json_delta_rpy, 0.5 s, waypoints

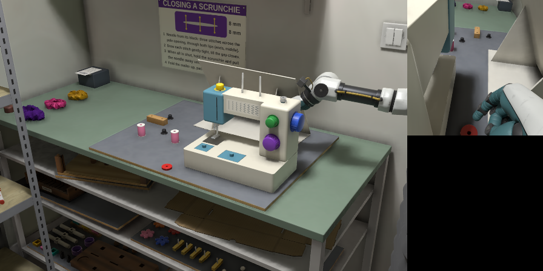R 525 -472 913, 25 42 -87, 85 -52 -1, 31, tips 15 15 124, 15 78 125, 6 44 74, -10 40 66, -21 39 59. Base. Camera 260 964 1570, 32 -85 -42, -94 -34 -2

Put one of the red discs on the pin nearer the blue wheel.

{"arm": {"position": {"x": 24.2, "y": -8.3, "z": -34.0}, "rotation": {"roll": 9.6, "pitch": -6.1, "yaw": -11.6}, "thumb": {"thumb_x": 0.0, "thumb_y": 0.1, "thumb_z": 0.1}, "index": {"index_x": -0.2, "index_y": 0.1, "index_z": 0.0}, "middle": {"middle_x": 0.0, "middle_y": 0.0, "middle_z": 0.1}, "ring": {"ring_x": 0.1, "ring_y": 0.1, "ring_z": 0.4}, "little": {"little_x": -0.5, "little_y": 0.0, "little_z": -0.6}}, "base": {"forward": 0.5, "left": 0.4, "turn_left": 0.0}}
